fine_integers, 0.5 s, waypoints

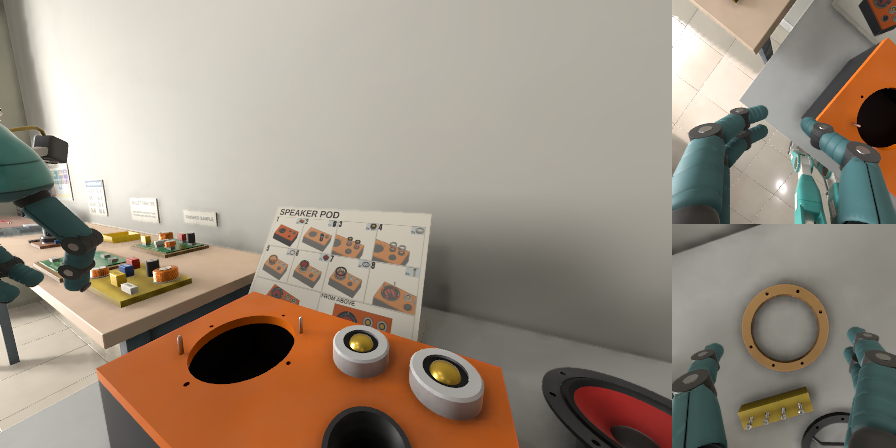R 379 -561 94, 23 -19 -96, -60 -80 1, 126, tips 0 -75 145, 12 74 147, -12 74 146. L 388 325 205, 29 7 -95, 22 -97 0, 35, tips 0 27 146, 12 -25 147, -12 -25 147. Base. Camera 200 9 294, 98 9 -15, 10 -100 0
37877,-56086,9359,28504,-9496,4227,12610,0,-7507,14514,1152,7424,14671,-1152,7385,14649,38766,32489,20511,-30500,-3452,-4659,3467,0,2679,14575,1151,-2490,14671,-1152,-2507,14682,0,0,0

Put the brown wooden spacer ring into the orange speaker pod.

37902,-56476,9220,28465,-9493,4241,12610,0,-8771,13761,1152,8737,13969,-1152,8701,13946,38766,32509,20441,-30500,-3452,-4645,3434,0,2691,14546,1152,-2556,14647,-1151,-2543,14676,4,7,-1
